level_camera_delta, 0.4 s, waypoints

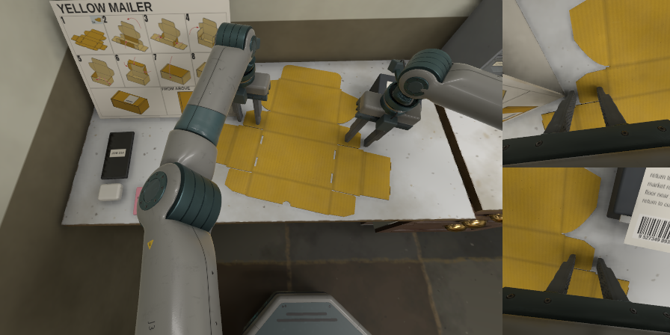R 297 619 343, -9 100 2, 97 9 -23, 45. L -16 620 419, 8 100 -2, 97 -8 -24, 45. Base. Camera 636, -1 92 38, 100 1 0

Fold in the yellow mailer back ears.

R499506500500500500500 L500506500500500500500 B500500500
